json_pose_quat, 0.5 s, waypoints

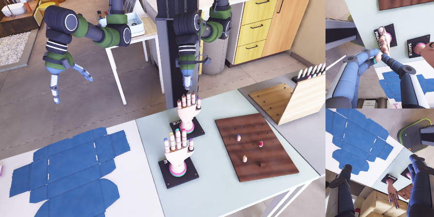R 564 -269 353, 0 0 -100, -94 35 0, 126, tips 0 -75 146, 12 74 147, -12 74 147. L 402 132 277, -12 -2 -99, 98 16 -12, 4, tips 0 10 145, 12 -11 146, -12 -11 146. Base. Camera 1031 237 792, -67 -24 -71, -24 97 -10
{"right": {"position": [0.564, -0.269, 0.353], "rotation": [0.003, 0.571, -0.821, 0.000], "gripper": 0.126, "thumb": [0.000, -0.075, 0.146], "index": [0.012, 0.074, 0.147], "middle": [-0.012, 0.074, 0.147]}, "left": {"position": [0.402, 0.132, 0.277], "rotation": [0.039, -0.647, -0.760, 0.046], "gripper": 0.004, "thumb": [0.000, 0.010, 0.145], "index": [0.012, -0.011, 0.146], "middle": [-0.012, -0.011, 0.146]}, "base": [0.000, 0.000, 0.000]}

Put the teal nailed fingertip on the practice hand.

{"left": {"position": [0.411, 0.137, 0.266], "gripper": 0.000, "thumb": [0.000, -0.002, 0.139], "index": [0.012, -0.001, 0.142], "middle": [-0.012, -0.001, 0.142]}}
